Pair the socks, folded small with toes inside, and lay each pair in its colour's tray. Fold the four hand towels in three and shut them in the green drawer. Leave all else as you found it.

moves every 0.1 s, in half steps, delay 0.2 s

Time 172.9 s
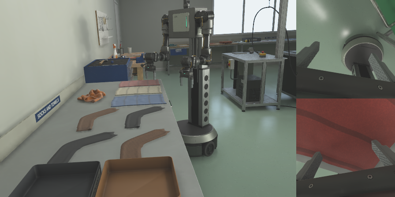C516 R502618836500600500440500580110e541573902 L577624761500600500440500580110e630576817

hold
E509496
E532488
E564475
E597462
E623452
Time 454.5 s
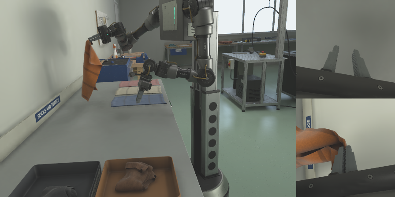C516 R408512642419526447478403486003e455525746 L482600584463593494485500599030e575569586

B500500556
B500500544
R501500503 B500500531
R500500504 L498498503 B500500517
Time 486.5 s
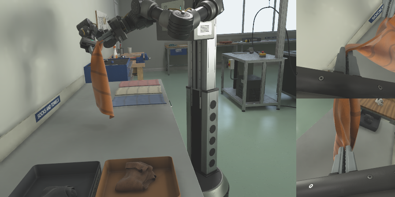C516 R426533586532552421421469447003e429513693 L439512560412545485537585539003e533499520

R525514480495486471500 L510490499501498506500
R528516480498484470500e506486454 L508490498501498506500
R526516479498484470500e504476447 L508490498502498504500
R527516477497486472500e506478444 L508488498504498505500
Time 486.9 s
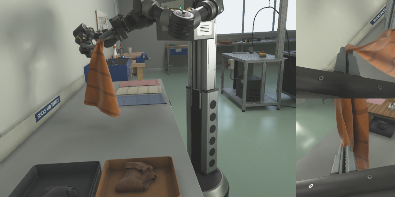C516 R431536583550541424422484440003e430512687 L440510561411542485533585541003e534498519

R526516479496488473500e507480438 L508488498
R516510487499492483500e507482457 L506494499502498504500
hold
L502498501
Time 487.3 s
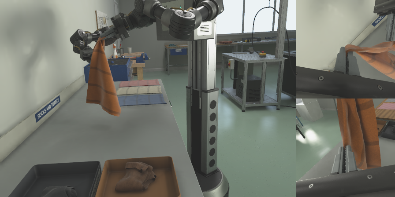C516 R436539578565527429426498432003e431508675 L442508560410540484530585543003e535498519

hold
hold
hold
hold
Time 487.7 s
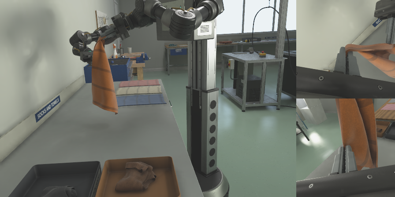C516 R437540577566526430427500431003e432507673 L442508560409539484529585543003e536498518

hold
hold
hold
R502500501500500500512
